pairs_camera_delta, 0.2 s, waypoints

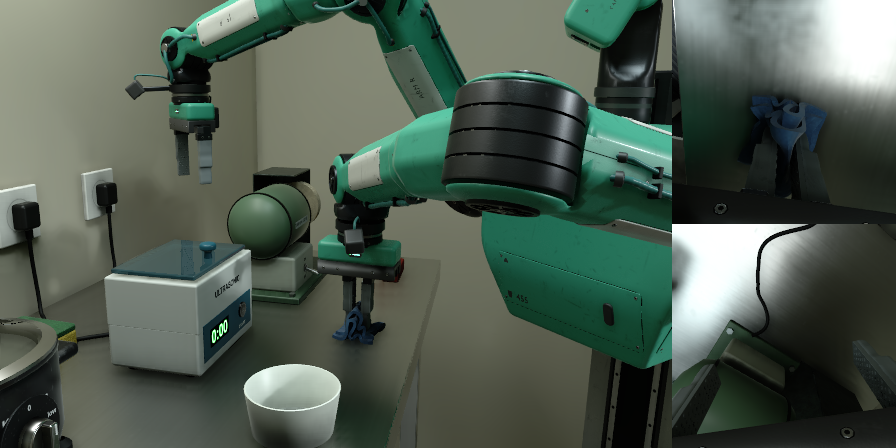R -250 -91 1063, -1 98 22, -51 -19 84, 110. L 32 141 879, -2 97 22, -95 -8 29, 11. Camera 351, 1 -98 -22

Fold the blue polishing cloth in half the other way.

R: position x=+0 y=+0 z=+0 rotation rx=+0.0 ry=+0.0 rz=+0.1 | L: position x=+1 y=-7 z=-2 rotation rx=+0.0 ry=+0.0 rz=-0.1 grip=-6
